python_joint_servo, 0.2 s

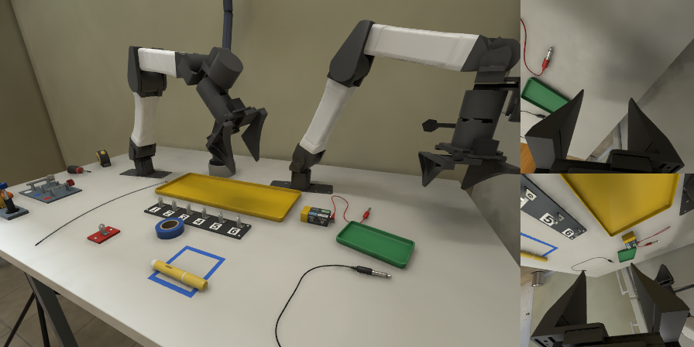R joints 66 30 68 41 88 6, 267 190 143, 23 61 -76, -88 46 10, 75. L joints -64 24 80 77 87 -59, 192 630 99, 5 -4 -100, -9 100 -4, 75. Camera 771 382 318, -89 -27 -36, -28 96 -3
right.servo_j([1.150, 0.530, 1.186, 0.711, 1.532, 0.106])
right.gripper.move(0.075)
left.servo_j([-1.112, 0.421, 1.395, 1.337, 1.513, -1.022])
left.gripper.move(0.075)

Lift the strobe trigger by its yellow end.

right.servo_j([1.199, 0.644, 1.068, 0.659, 1.532, 0.046])
